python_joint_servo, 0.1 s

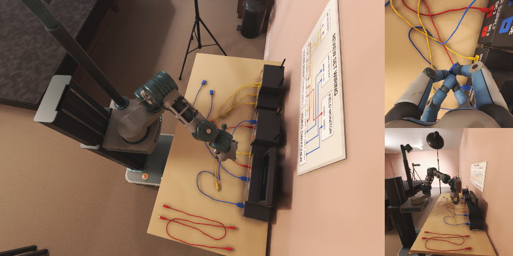R joints -50 87 29 90 -17 56 19, 557 -86 127, 15 10 -98, 75 -66 5, 0, tips 0 -10 158, 26 0 157, 0 9 157, 9 0 141. Torso joints 572. Base. Camera 506 -336 1064, -13 36 -92, 99 11 -10
arm.servo_j([-0.870, 1.519, 0.515, 1.576, -0.300, 0.971, 0.330])
arm.gripper.move(0.000)
arm.move_thumb(0.000, -0.010, 0.158)
arm.move_index(0.026, 0.000, 0.157)
arm.move_middle(0.000, 0.009, 0.157)
arm.move_ring(0.009, 0.000, 0.141)
torso.move(0.572)
base.move(0.000, 0.000, 0.000)

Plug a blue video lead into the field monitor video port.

arm.servo_j([-0.813, 1.554, 0.505, 1.600, -0.377, 0.880, 0.559])
arm.move_thumb(0.000, -0.007, 0.157)
arm.move_index(0.025, 0.000, 0.157)
arm.move_middle(0.000, 0.001, 0.153)
arm.move_ring(0.007, 0.000, 0.143)
